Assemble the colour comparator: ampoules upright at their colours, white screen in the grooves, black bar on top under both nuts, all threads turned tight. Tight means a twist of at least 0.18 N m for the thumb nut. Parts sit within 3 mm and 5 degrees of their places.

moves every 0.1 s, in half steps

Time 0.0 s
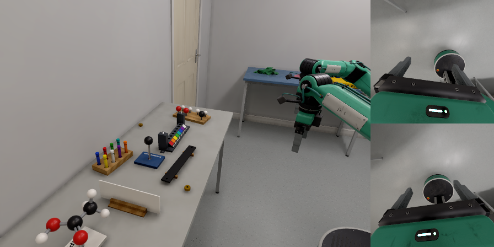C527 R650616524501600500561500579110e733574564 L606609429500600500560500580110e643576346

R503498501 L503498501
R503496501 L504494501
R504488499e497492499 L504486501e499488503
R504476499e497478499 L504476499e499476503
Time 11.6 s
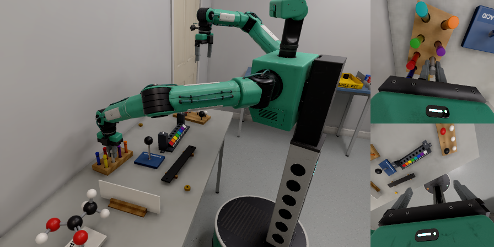C527 R528564577501600500560500580110e600519635 L416666486501600500595499468016e481570432

L504456499
L503424501
L504396501
L513386513e511462483
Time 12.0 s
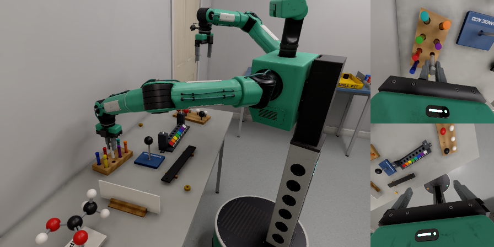C527 R528565577501600500560500580110e600519635 L416655486500600500595500468016e482564428

L530396532e507458496
L549422555
L565452579
L576480592
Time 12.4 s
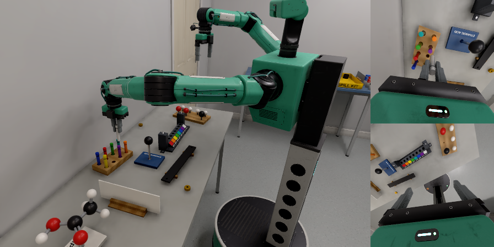C527 R528564577501600500560500580110e600519635 L425635497500600500595500468016e483557427

L580492597500500500500e487482542
L580494597e484484552
L580492597e484482558
L582496597
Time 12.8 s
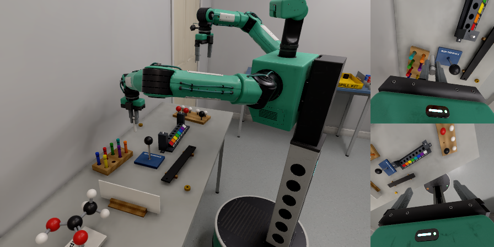C527 R528564577501600500560500580110e600519635 L441634518500600500595500468016e481554437

L582494597
L582496597e486488577
L580494597e489484580
L580494597e491488585
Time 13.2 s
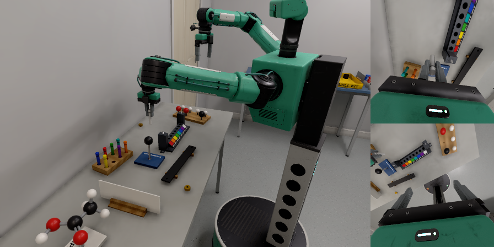C527 R528565577501600500560500580110e600519635 L456634536500600500595500468016e478550452

L581496595e495492589
L581496595e499492596
L579494595e503494596
L579494595e509494599
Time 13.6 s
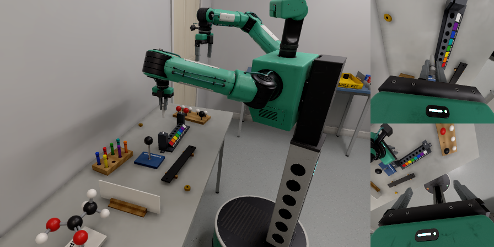C527 R528564577501600500560500580110e600519635 L473633557500600500595499468016e478548471

L582496597
L579498595
L575504588e522508600
L561524572e521514586
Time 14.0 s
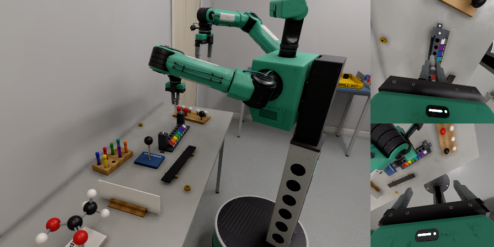C527 R528564577501600500560500580110e600519635 L491633580501600499595499468016e481548492

L539556546
L520576521
L506574504
L500550500
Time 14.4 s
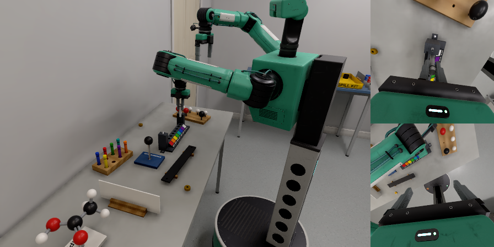C527 R528565578501600499560500580110e600519635 L496647587501600500595499468016e482556502

L501522497
L504502499
hold
hold
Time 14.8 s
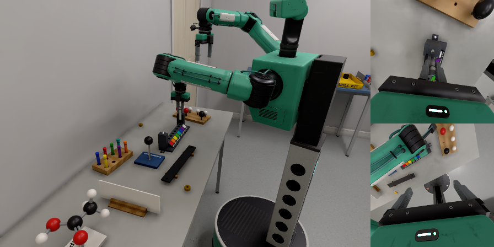C527 R528564577501600500560500580110e600519635 L497650587501600500595499468016e482558502

hold
hold
L501500496
hold
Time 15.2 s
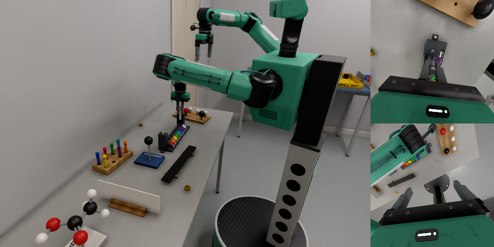C527 R528564577501600499560500580110e600519635 L496650587501600500595499468016e482558502

hold
hold
L501514497e503504508
L502528495
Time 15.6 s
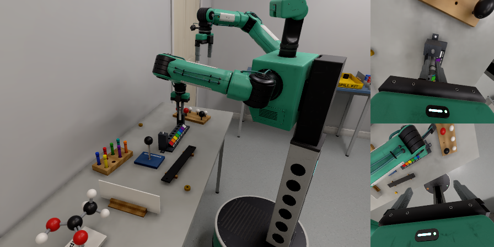C527 R528564577501600499560500580110e600519635 L496652586501600500595499468016e482558502

L503530497501500502500
L501526497
L501524497
L501526497
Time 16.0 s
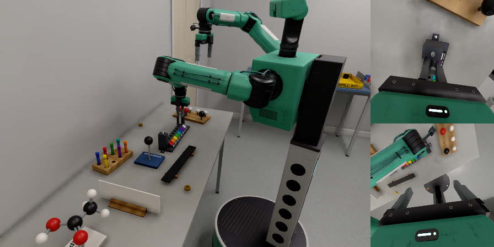C527 R528564577501600499560500580110e600519635 L496658586500600500595500468016e482561503

L502532499
L502536499
L502522499
L502506499
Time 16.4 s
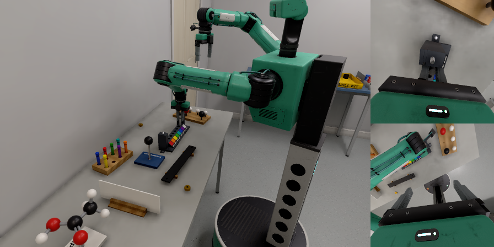C527 R528564577501600499560500580110e600519635 L497665586500600500595500468016e482566504

hold
hold
L502500499500500500516
R502498499
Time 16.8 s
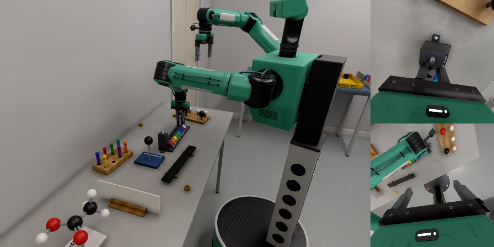C527 R528564577501600499560500580110e600519635 L497665586500600500595500468032e482566504

hold
hold
L501492497
L499470498e501480497
